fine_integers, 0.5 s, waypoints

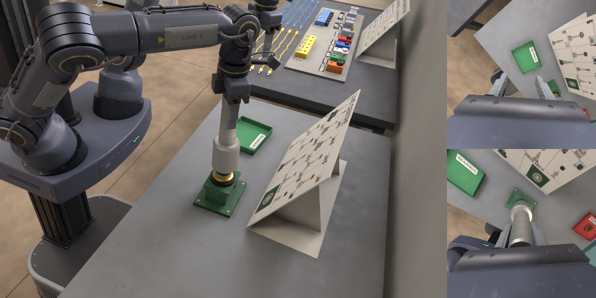R 497 3 270, 0 0 -100, 61 -80 0, 40. L 458 335 311, 0 0 -100, 79 -62 0, 60. Base. Camera 715 -659 747, -25 73 -64, 92 38 8
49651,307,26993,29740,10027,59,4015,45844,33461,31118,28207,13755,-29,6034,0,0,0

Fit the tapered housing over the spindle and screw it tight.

49544,305,24835,29745,10026,69,29,45798,33473,31139,28204,13755,-21,6034,5,5,0
